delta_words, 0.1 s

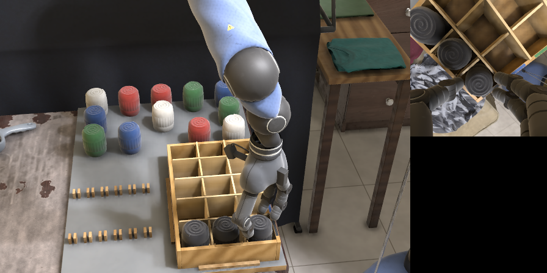R 104 867 845, -1 100 1, 62 0 78, 51, tips 0 -37 176, 15 36 178, -15 36 178. Camera 972, 0 61 79, 100 1 0

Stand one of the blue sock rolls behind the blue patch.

R up 1 tipaway 0 open 5t500498500i500502500m500502500
